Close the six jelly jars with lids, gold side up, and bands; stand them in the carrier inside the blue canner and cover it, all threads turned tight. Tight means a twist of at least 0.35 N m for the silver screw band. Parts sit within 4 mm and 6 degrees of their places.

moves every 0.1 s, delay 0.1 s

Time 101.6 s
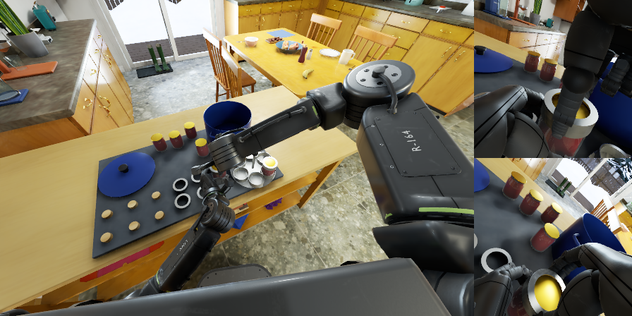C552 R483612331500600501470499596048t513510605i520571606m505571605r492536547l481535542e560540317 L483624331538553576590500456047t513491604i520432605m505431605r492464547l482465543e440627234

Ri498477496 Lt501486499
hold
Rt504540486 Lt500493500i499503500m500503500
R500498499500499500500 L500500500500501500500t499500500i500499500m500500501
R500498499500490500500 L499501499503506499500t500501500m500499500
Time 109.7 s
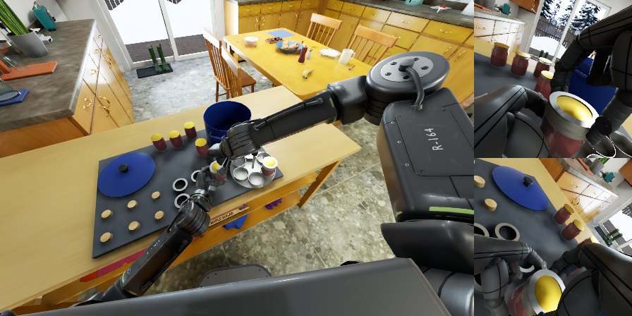C552 R483614331502600499415502552049t512509605i519571605m505570605r492536547l481535542e569534315 L482625331568546557564501423062t512498605i520424606m505424605r492466550l482466546e416621235

R499496501501458502500e498491498 L498499501500525500500l501502503
R498496502501458502500e512526502 L498499501500525500500l500501502
R498496502501456502500e517552505 L498499502500526500500r500500502l501501502
R500498500500453501500t504539488 L498499503499527500500
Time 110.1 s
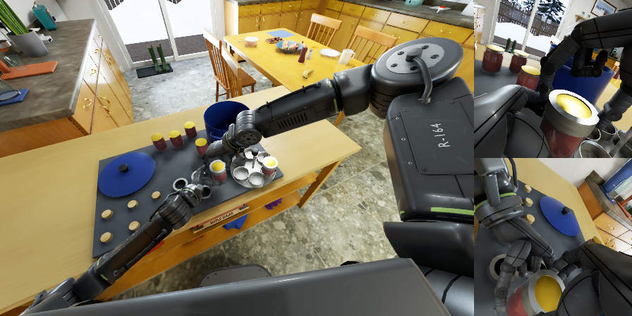C552 R483613332502600500400502510049t512509605i519571605m505570605r492536547l481535542e570536315 L483624331581546537541501409062t513498605i520423606m505423606r492466554l482467549e402612242

R500498499499451502500 L498499503499529500500r500500501l500500501
R500497497499453502500 L497499503499527500500t500497500i500503500m500504500
R499497497499465502500 L496499502500519499500t500496500i500504500m500505500
R500498498500479501500 L496498501500511499500t500496500
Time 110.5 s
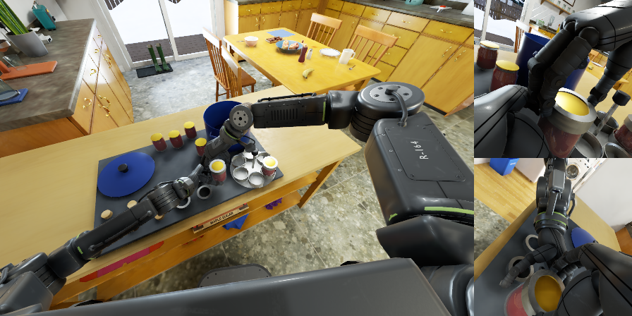C552 R483613332501600500407501463049t513509605i519571605m505570605r492536547l481535542e569550316 L482624331588546513514500401058t513496605i520425606m505426606r492466555l482467550e391599252

R500498498500490501500 Lt500496500i500504500m500505500
R501498498500501500500 L500499499500500500500t500496500i500504500m500504500
R501499499500517500500e508490498 L502499497500491501500t500496500i500504500
R502499500501533500500 L502499496500482501500t500498500i500501500e522534474
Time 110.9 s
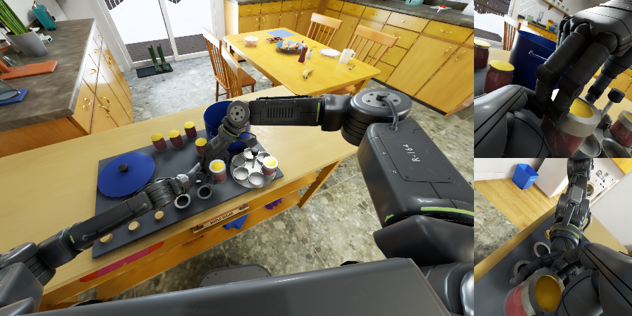C552 R483613332500600499409500459049t513509605i519571605m505570605r492536547l481535542e569551316 L482624331589545511512500401051t512493605i520430606m505429606r492466555l482467550e390597253

R502499499501543500500e511464495 L502499495500475500500t501480497i499509499m500510497r500500499l500500499e532544465
R502499498501547500500e500447495 L501499495501472500500t503464491i498517498m499519495r500500497l501500498e539546464
R501498498500548501500 L500499496501471500500t504459487i498521496m499522493e544544465
R502499497499546501500t502538488i499480497m501481494e484448494 L500499496501471500500t503466491i499518497m500518495l501499498e547539468
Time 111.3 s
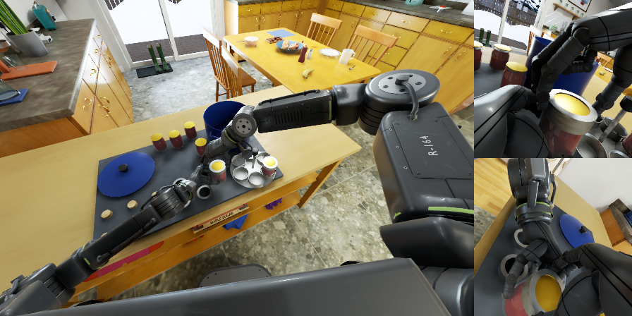C552 R483613332501600501400501505049t513509605i519571605m505570605r492536547l481535542e570537315 L482624331583546533537501407046t512489604i519430605m505430605r492466553l482467548e400610243

R502499497499543501500e497483497 L500499496500472500500t502472493i499516498m500517496r500500498l501500498e549534472
R502499497499542501500e510517501 L501499496500473500500t501479497i500512499m500513498r500500498
R502499499500548501500 L502499496500471500500t501486498i499507499m500509499r500500498l500500498
R501498500501558501500 L503499496500466500500t502489499i500504499m500506499r500500498l500500498
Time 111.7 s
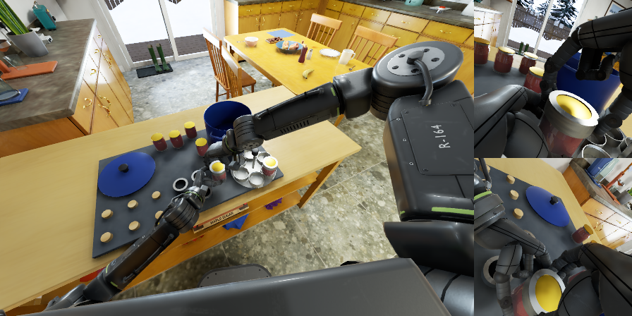C552 R483613331501600498412502548049t511510604i521571605m506571605r492536547l481535542e570535315 L482624330570546555562501421047t511492605i520432605m505432605r492466551l483467546e415620235

R501497501502564501500t505537489 L503498496500464499500t502491500i500502500m500504500r500500498
R500497500502563501500m499481495e468513508 L503498496501464499500t502493500i500501500m500503500r500499498l500499499e575516484
R500497500502551501500e464498506 L502498496501471500500t502493500r499499499
R500498500502533501500t505536490i497481497 L502499497500481500500t503490499i499503500m500505499
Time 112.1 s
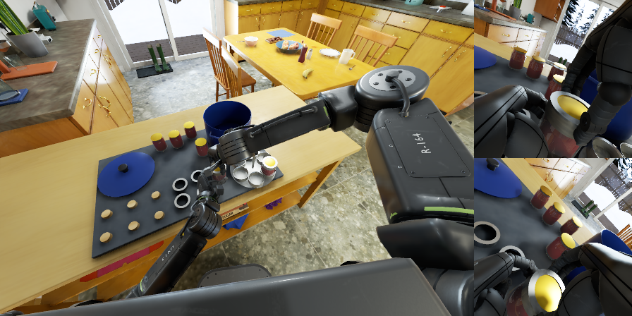C552 R483613331500600499457501590049t511509604i521571605m506570605r492536547l481535542e564541317 L482624331546545577586501449049t511492605i520431605m506431606r492466549l482466544e436626229

Rt505537489i497480497 Lt504483498i499507499m499509498r500499500
Lt504476496i499511499m499513497
Rt508536490i497481497 Lr500499499l500499499
Lt505480497i499510499m499512497
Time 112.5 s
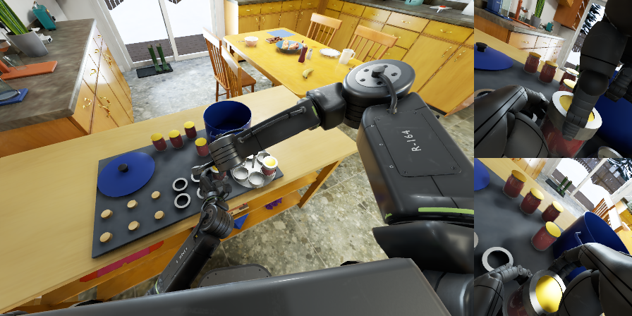C552 R483613331499600500470500596048t509509604i521570605m506571605r492536547l481535542e560540317 L482624330539546580590500456047t511491604i520431605m505431606r492465549l482466544e441627229

Lt505483498i499508499m499510497r500499498
Lt505486499i499507500m499509498l500500499
Rt509538489 Lt505489499i499506499m500508498r500499499
L499499499t505490500i499505500m500507499
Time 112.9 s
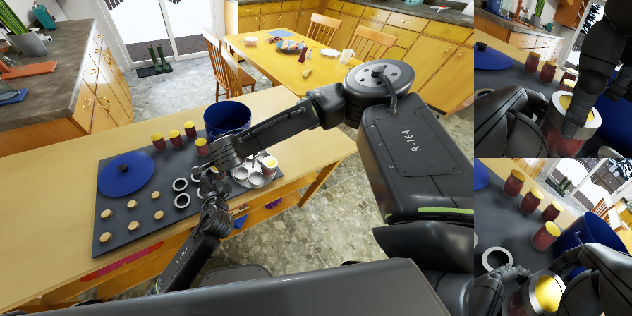C552 R483613331500600500470500595049t510509604i521570605m506570605r492536547l481535542e560540317 L482624330540546580589500455048t511491604i520431606m505430606r492464547l482465543e441627229

hold
Rt510538489i497480497
Lt504485498i499507499m499508498
Lt505480497i499509499m499511497
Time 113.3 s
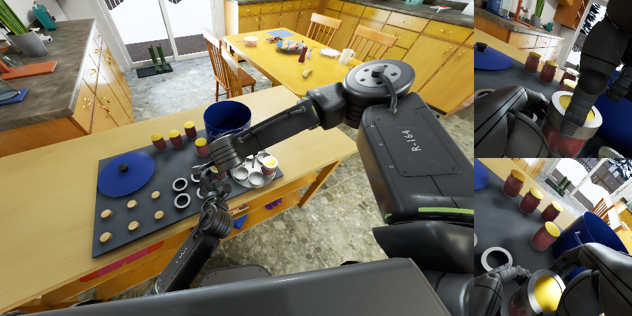C552 R483613332500600500470500596049t513509605i520571605m506570605r492536547l481535542e560540317 L482624330540546580589500455048t512492605i520431606m506431606r492464547l482465543e441627229

Rt508540487m499480494 Lt505478497i498510499
Lt505480498
Lt503486499i499507500m500507499
R500499499500500500500i497478497 Lt501495500i500502500m500502500
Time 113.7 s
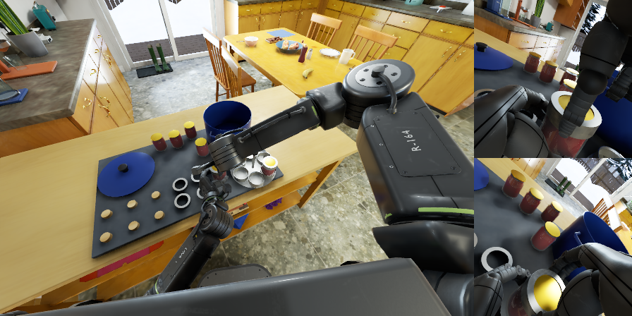C552 R483613331500600500470500595049t513509605i520571605m505570605r492536547l481535542e560540317 L482624330540546580589500455048t512491604i520431606m505431606r492464547l482465543e441627229

R500499499500497500500 L499500499501501500500t500501500i501499500m500499500
R500499499500485500500 L498500500501508500500i500499500m500499500
R499499499500470500500t505542485i498477495m500480494 L497500500501517499500t501502500i500498500m500498500
R499499499500454500500t502544484i498476495m501480494e527491494 L496499501500527499500t501502500i500498500m500498500
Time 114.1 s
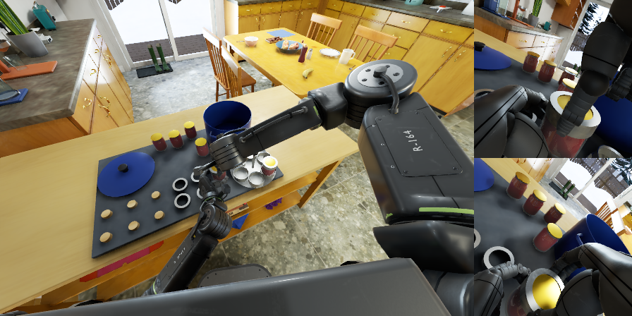C552 R483613332500600500459500591048t519509605i519571606m504569604r492536547l481535542e563540317 L482624330545545577586501450052t512493604i520429606m505429606r492464547l482465543e437627229

R499498500500444500500t499545483i499475495m501480494 L496499502500533499500t500505500i500495500m500494500r500501501l500500501
R500498500500443500500t498544484 L496498502500533500500t500505500i500495500r500500503l501502502
R500498499500447501500t498543485i499477496e502469493 L497499501500531500500m500496499r500501504l500502504e435476523
R500497500500452501500t499542486m500481495e489467494 L497499501500528500500t501501500r500503504l500501503
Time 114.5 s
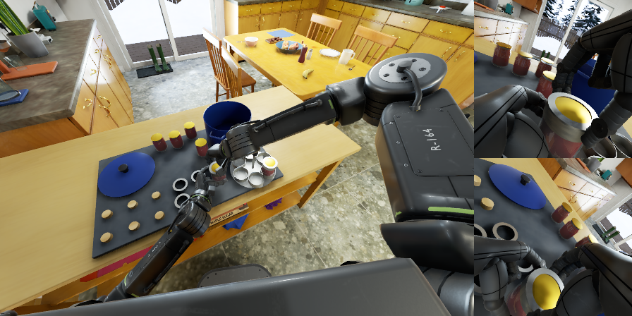C552 R483614331502600499416502554048t516509605i520571605m505569605r492536547l481535542e569535315 L482624331568545558565500424062t512498604i520424606m505424606r492464549l482467545e418622233

R498496501500456502500t500540487i498479496m500482495e494486498 L497499501500526500500r500502505l500500502
R497495503501459502500t500538488e509520502 L497499501500525500500l501500501
R497496502501460502500t500537489i498480497m501483495e517547505 L498499502500524500500r500499503l500500501
R499497500500459502500i498481497e516558505 L498500502500524500500r500500502l500500501
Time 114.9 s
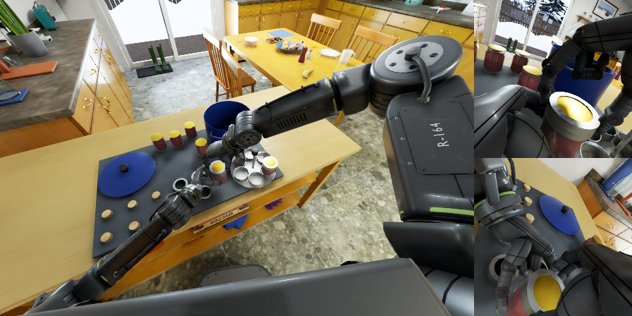C552 R483613332502600500401502512048t515509605i519571605m505569605r492536547l481535542e570535315 L482624331581545538543500410062t513498604i520423606m505423605r492466554l482467547e403613241

R501498499499456502500t500536490 L499499502500525500500l500500501
R501498498499458502500 L498499502500523500500t500495500i500502499m500505500l501500503
R500498497500469502500 L497499501500517500500t500490500i500508499m500510500
R500498498500481501500 L497499501499510500500t500488500i500511500m500512500l500500502
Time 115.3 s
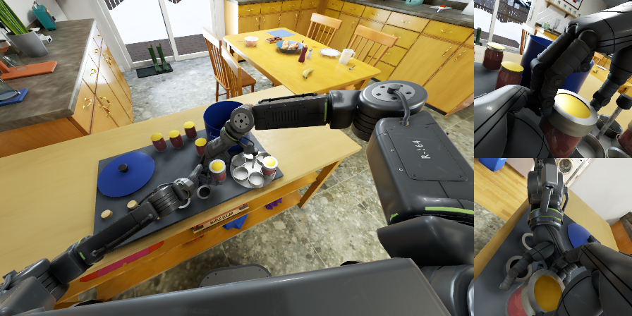C552 R483613332501600499405500470049t513509604i519571605m505570605r492536547l481535542e570550316 L482624331588545518520501402055t513494605i520426605m505427605r492467556l482467550e393602249

Lt500493500m500508500
Rt502539488i498480497m500481495 Lt500487499i499504500m500504499r500500499l500500499
L500499499500501500500t501469494i498512499m500511497r500500498l500500498
R501499499501504500500t502541487i498479497e500496501 L501500498500498500500t503454484i498520496m499519494r500500497l501500498
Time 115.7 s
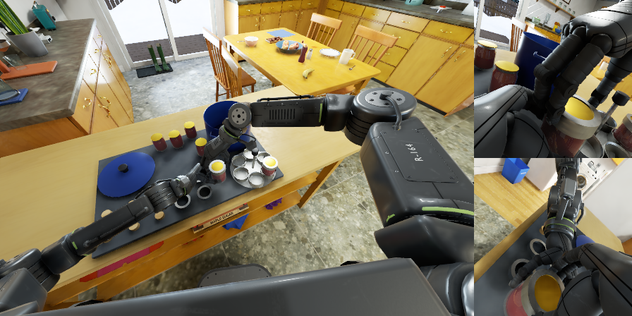C552 R482613332500600499407500463049t513509604i519571605m505570605r492536547l481535542e570551316 L481624331588545514516500401048t513491605i520430605m505431605r492467555l482467549e391599252

R501499499501515500500e504488499 L501500498500492500500t504456484l501500498
R501499499500522500500 L501500497500488500500t504455482i498525495m499524493r500500498l501500498
R501498498500519500500 L501499497500489500500i498525494m500524492r500500498l500500498
Rt507539488m499479494 Li498526494m500525491r500500498l500500498
